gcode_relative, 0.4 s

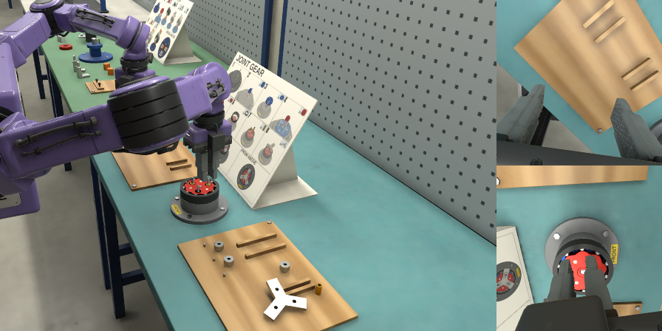R 477 -141 964, 0 0 -100, -99 -15 0, 16. L 402 174 992, 0 0 -100, 66 -76 0, 76. Base. Camera 134 -986 1490, 41 77 -48, 90 -44 6

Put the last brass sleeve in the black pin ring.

T1 G91 G1 X25.0 Y-85.7 Z-5.6 A-0.2 B0.2 C-2.3 S19.0
